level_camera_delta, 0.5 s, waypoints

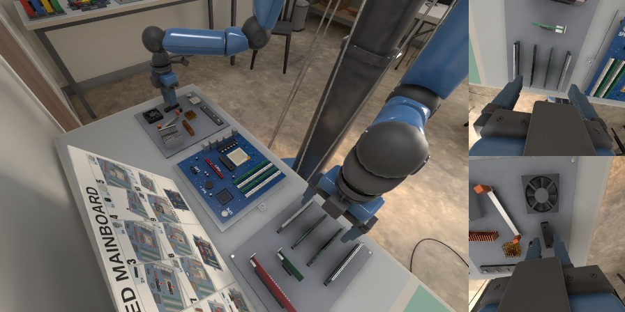R -236 515 680, 0 100 0, -72 0 69, 28. L 211 429 179, 0 100 0, -62 0 78, 94. Base. Camera 556, 2 78 62, 100 -3 0

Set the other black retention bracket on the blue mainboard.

R499522500 L500500500 B500500500
